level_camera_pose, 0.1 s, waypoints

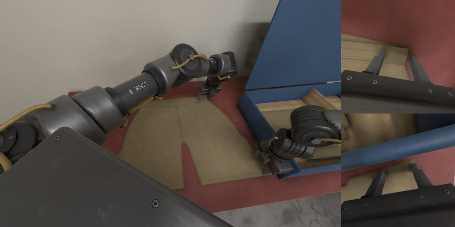R 378 563 173, 11 99 2, 13 0 -99, 61. L 204 562 565, -4 96 27, 99 0 13, 59. Base. Head 28 52. Camera 576, 0 79 62, 100 0 0
R595641293511599502513500401061 L551641391496596527599500513059 B500500500 E500500

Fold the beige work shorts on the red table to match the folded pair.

R594642294510599502513500401058 E498497
